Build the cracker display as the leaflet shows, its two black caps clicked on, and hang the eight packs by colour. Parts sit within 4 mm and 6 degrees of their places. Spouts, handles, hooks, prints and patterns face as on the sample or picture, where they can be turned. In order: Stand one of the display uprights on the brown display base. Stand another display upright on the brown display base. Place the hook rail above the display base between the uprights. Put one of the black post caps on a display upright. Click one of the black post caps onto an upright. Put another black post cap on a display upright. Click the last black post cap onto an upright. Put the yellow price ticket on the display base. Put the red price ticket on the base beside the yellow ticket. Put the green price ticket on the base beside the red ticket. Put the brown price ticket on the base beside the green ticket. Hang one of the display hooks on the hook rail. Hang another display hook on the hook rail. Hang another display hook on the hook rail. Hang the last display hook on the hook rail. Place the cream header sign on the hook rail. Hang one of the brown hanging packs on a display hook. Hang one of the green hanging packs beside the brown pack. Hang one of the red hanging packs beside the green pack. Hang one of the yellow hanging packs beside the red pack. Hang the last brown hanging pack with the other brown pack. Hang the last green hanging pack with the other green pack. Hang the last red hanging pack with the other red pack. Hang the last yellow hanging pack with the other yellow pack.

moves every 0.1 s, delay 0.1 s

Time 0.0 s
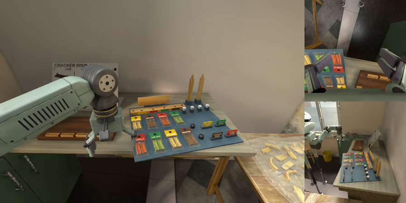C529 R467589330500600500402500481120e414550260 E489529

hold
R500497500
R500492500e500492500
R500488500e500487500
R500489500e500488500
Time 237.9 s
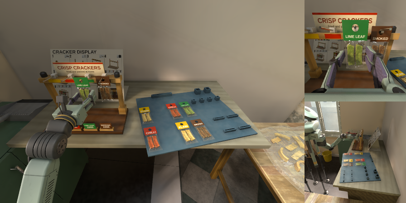C535 R428578370500500600600500500056e425640243 E480536

R500502515
R500503513
R500504509
R500504506
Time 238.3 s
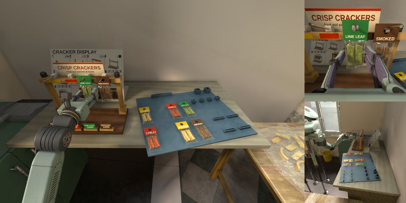C535 R428579376500500600600500500056e424639247 E480536

R500502503
hold
hold
R500500500500500500505
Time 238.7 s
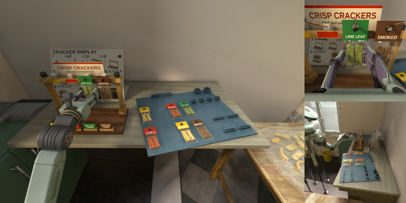C535 R428580377500500600600500500056e424640249 E480536

hold
hold
hold
hold
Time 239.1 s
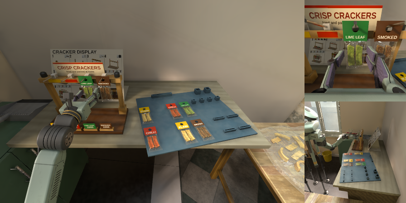C535 R428580377500500600600500500062e424640249 E480536

hold
R500500492e500500492
R500500483e502502485
R503499473498500500500e503502480
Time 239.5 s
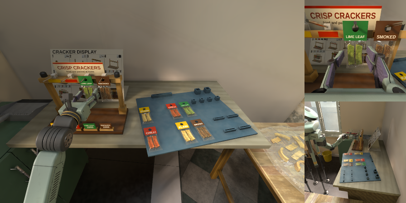C535 R428580375499500600600500501062e424640247 E480536

R507500468495500499500e501499478
R515500470489500498500e491487483
R522501475484499498509e479472492
R526500480481499498500e471460500
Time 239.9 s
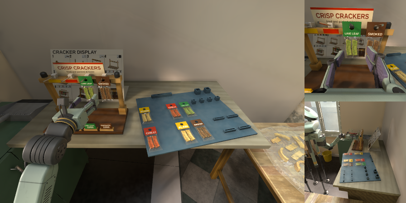C535 R432580363499511599600499501062e424639239 E480536

R527500484480499497500
R527500486479499497500
R528501486480499498500
R529501486480499498500
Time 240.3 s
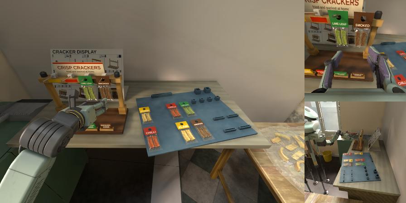C535 R444580356498539592600496504071e412620241 E480536

R530501486480499497500
R531502488480499497500
R532503489480499497500
R534505491480499498500
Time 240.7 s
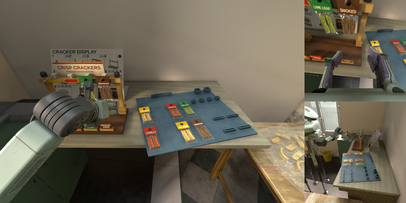C535 R457580350498563577600494507071e405598251 E480536

R535506491480499498500
R536506493480498498500e506452536
R537507494480498498500e511444531
R538508494480498498500e514445528
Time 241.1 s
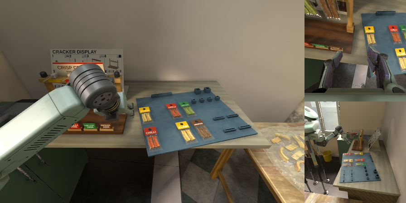C535 R472583346499583556599494512071e406577266 E480536

R538510494480498498500e519448528
R537514495480498498500e521461532
R535518496480498498500
R532522496481498499500
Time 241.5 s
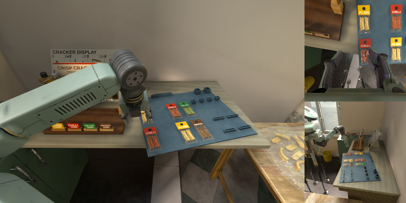C535 R487588344499596529598496517071e413557279 E480536

R530526497481498499500
R526529497484498499500
R518528498488498499500
R510523499
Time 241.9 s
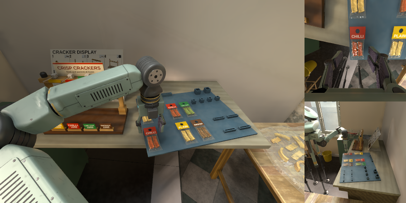C535 R499599342499600504598500521071e422554294 E480536

R504516500498500500500
hold
R500502500
hold
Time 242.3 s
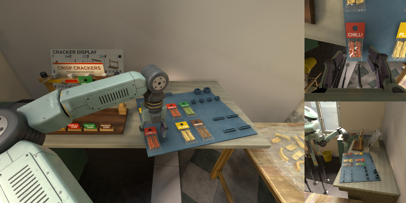C535 R501605342499600500598501521071e424556298 E480536

hold
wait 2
R500506500
R500513500500499499500
R500521500
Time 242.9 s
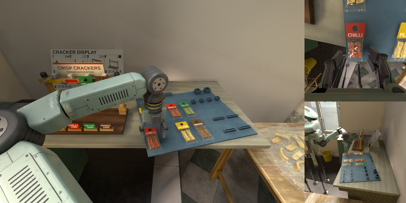C535 R501607343499600501598500521071e423557298 E480536

R500524500
R500520500e498513502
R500513500
R500507500
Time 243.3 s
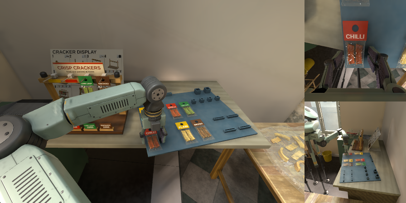C535 R501615343500600500598500522071e422561298 E480536

hold
hold
R500500500500500500485
hold
hold
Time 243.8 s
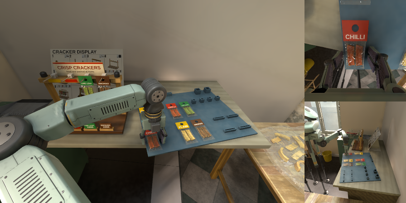C535 R501616343500600500598500522071e422562298 E480536

hold
hold
hold
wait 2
R500492500
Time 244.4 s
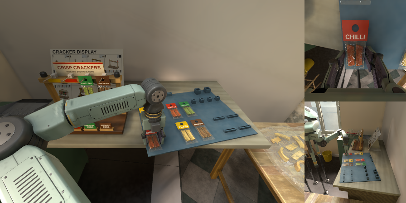C535 R501616343500600500598500522056e422562298 E480536

R499484500
R498475500501500500500
R494469500503501500500
R484467500507501500500
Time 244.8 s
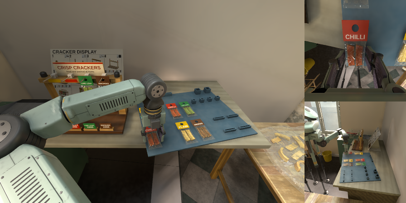C535 R501610343500600501598500522056e422559298 E480536

R474468499512502500500
R467471499516502500500
R463474500518502501500
R461477500518502501500e477515453
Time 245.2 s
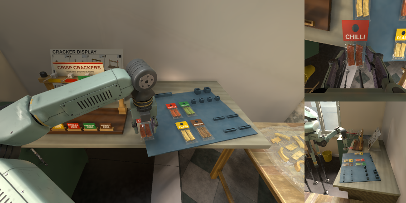C535 R491596342501598517598496519056e416556285 E480536

R461480500518503501500
R460484501519503502500
R459487501519502502500
R459490501518502502500
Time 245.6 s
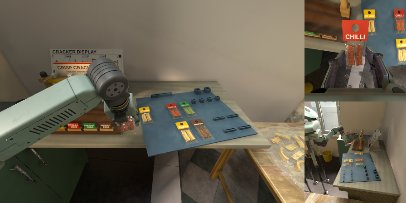C535 R474588343500590544599493514056e407564264 E480536

R459492502518502502500
R458492502519502502500
R458493501519501502500
R457493501520501502500
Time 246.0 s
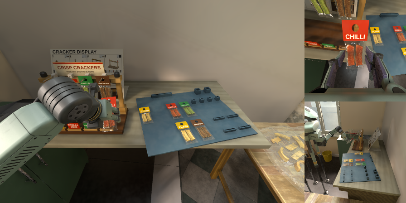C535 R457584343500575566599492508056e404582244 E480536

R459493502519502502500
R460493504519502502500
R460494506519501502500
R464495508518501503500
